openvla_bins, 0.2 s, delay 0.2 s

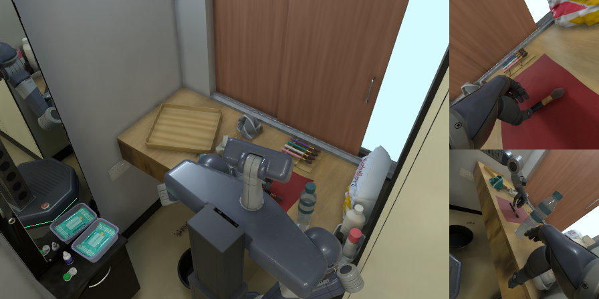R 342 394 1470, -5 45 89, -20 -88 43, 96, tips 15 -12 123, 21 106 124, 4 106 125, -13 107 122, -28 104 102. L 184 160 1784, 13 64 76, -64 64 -42, 21, tips 15 -28 125, 21 -65 126, 4 -65 125, -13 -65 121, -28 -68 109. Base. Camera 2235, -1 -70 -72

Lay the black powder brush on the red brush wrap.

128 128 128 128 128 128 255 128 128 128 128 128 128 128 128 128 128 128 128 128 128 128 138 112 132 129 128 128 56 128 128 128 128 128 128 128 128 128 128 128 128 128 128 128 128 128 128
